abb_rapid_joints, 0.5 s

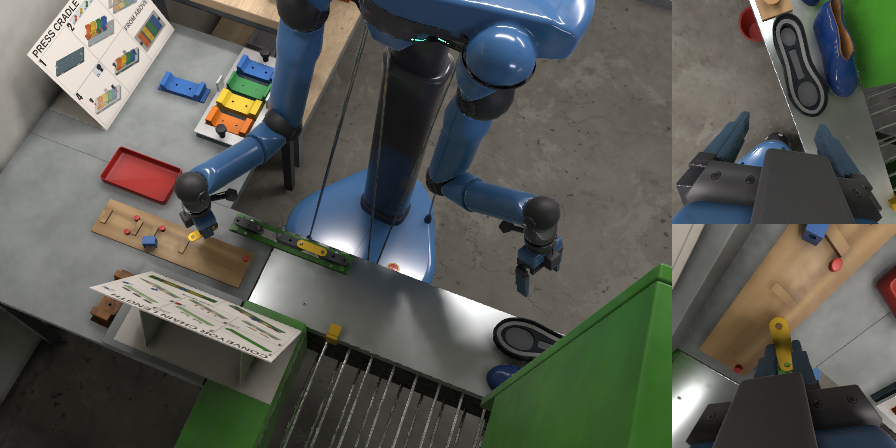R joints 9 8 104 0 -111 17, 470 -280 72, 0 -1 -100, -45 -89 1, 24. L joints 68 -9 143 0 -113 0, 195 511 195, 13 35 -93, 93 -36 -1, 94. Torso joints 655. Base. Camera 930 333 1589, -39 -20 -90, -51 86 4
T_ROB_R: MoveAbsJ [9.1,7.7,103.6,-0.5,-111.3,17.2], vmax, fine, tool0;
T_ROB_R: g_MoveTo 23.6;
T_ROB_L: MoveAbsJ [68.5,-8.6,143.3,-0.4,-112.9,0.0], vmax, fine, tool0;
T_ROB_L: g_MoveTo 94.0;
Set_torso [654.8];
Set_base [0.0,0.0,0.0];

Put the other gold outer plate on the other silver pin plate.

T_ROB_R: MoveAbsJ [1.3,1.4,111.2,-0.2,-112.8,45.8], vmax, fine, tool0;
T_ROB_R: g_MoveTo 0.0;
Set_base [-0.1,-0.1,0.0];
